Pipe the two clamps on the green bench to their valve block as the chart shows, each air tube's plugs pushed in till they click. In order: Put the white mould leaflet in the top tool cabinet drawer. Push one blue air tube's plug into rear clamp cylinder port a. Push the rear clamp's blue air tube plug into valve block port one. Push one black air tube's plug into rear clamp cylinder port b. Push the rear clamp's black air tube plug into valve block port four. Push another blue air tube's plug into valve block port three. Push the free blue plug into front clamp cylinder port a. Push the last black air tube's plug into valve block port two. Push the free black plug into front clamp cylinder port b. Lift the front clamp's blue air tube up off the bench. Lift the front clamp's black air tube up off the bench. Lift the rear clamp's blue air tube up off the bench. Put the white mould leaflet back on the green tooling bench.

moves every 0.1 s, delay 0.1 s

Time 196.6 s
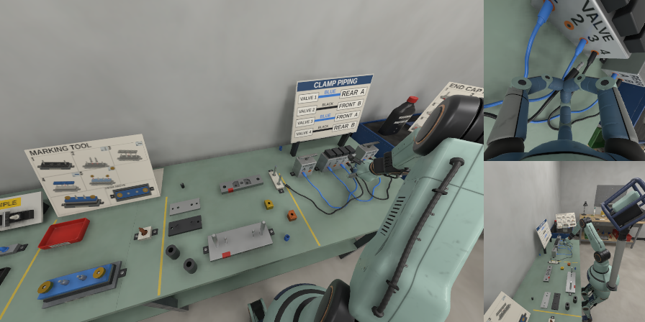C545 R636652379504584554591474533000t500491634i506503631m493506635e591536303 E485545

R491513498505480499500t500508494m510491491
R491513498504480499500
R491512498504482500500
R494508500503489500500
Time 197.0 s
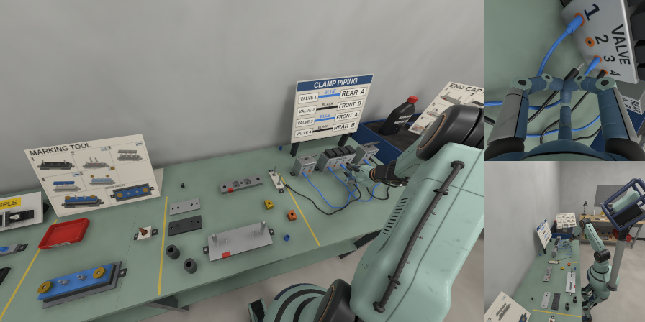C545 R631657378488580559577470556000t500491634i506503631m493507635e596541304 E485545

R498502502
R499500502
hold
hold
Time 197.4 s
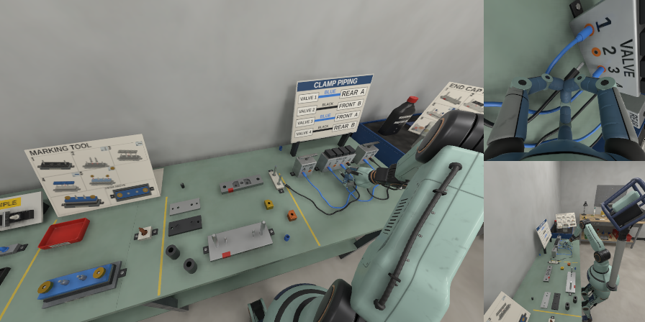C545 R630658379484579560574469560000t500491634i506503631m493507635e597542305 E485545

hold
hold
R498499508496504499500
R495498516492507498500
R493498520491509498500
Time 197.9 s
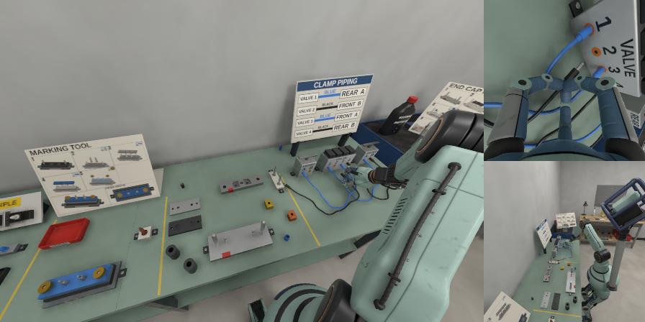C545 R629658381487581557576471558000t500491634i506503631m493506635e594542307 E485545

R494498518492509498500
R496498514495505498500
R498499510
R499501507
